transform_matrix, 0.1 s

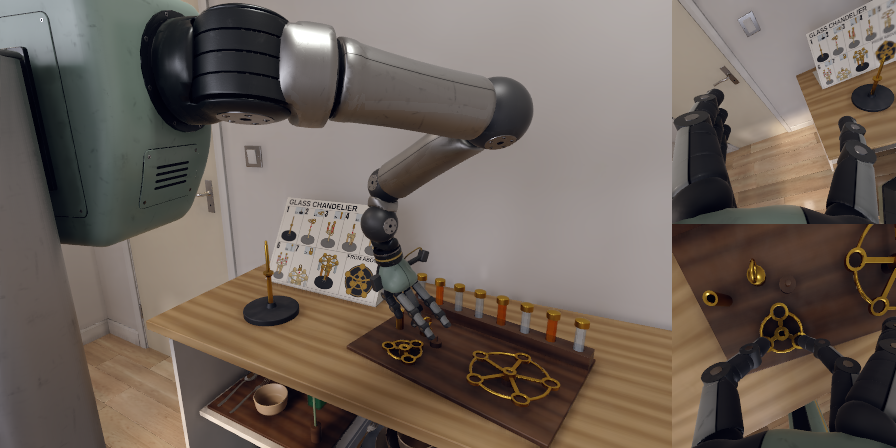R 462 -368 904, 16 -22 -96, -66 -75 6, 32, tips 0 -26 145, 23 102 129, 0 24 147, -23 102 129. L 424 411 1217, 89 -24 -38, -40 -81 -43, 126, tips 0 76 145, 23 -74 147, 0 -74 147, -23 -74 147. Base. Camera -352 -468 1345, 92 29 -26, 29 -96 -3
right matrix: 0.732 -0.661 0.164 0.462 -0.625 -0.747 -0.224 -0.368 0.271 0.062 -0.961 0.904; gripper: 0.032; thumb: 0.000 -0.026 0.145; index: 0.023 0.102 0.129; middle: 0.000 0.024 0.147; ring: -0.023 0.102 0.129
left matrix: 0.206 -0.399 0.894 0.424 -0.541 -0.807 -0.236 0.411 0.816 -0.435 -0.382 1.217; gripper: 0.126; thumb: 0.000 0.076 0.145; index: 0.023 -0.074 0.147; middle: 0.000 -0.074 0.147; ring: -0.023 -0.074 0.147
base: 0.000 0.000 0.000

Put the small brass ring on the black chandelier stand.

right matrix: 0.726 -0.668 0.162 0.461 -0.634 -0.742 -0.218 -0.368 0.266 0.055 -0.962 0.878; gripper: 0.033; index: 0.023 0.103 0.129; middle: 0.000 0.024 0.146; ring: -0.023 0.103 0.129
left matrix: 0.205 -0.399 0.894 0.425 -0.541 -0.807 -0.236 0.411 0.816 -0.435 -0.382 1.217
